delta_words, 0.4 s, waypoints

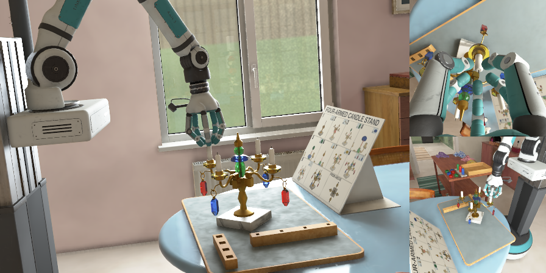R -14 282 1543, 8 100 -5, 94 -6 33, 29, tips 0 -24 146, 22 -7 145, 13 18 146, -13 17 146, -21 -7 146. Base. Camera 543, -2 17 99, 100 9 0

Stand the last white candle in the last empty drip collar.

R left 33 up 47 near 33 tipaway 1 tipleft 2 open 30t500486501i514495502m509512501r491513501l486495501 B500500500
